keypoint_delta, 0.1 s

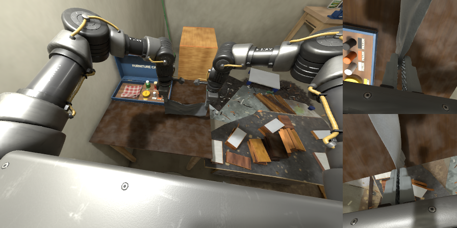R 206 517 417, 0 100 0, 17 0 99, 2. L -32 517 457, 0 100 0, -17 0 -98, 9. Head 8 56. Camera 678, 0 83 56, 100 0 0

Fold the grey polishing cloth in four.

R499500490499500494501501503 L498500490501500503499501494
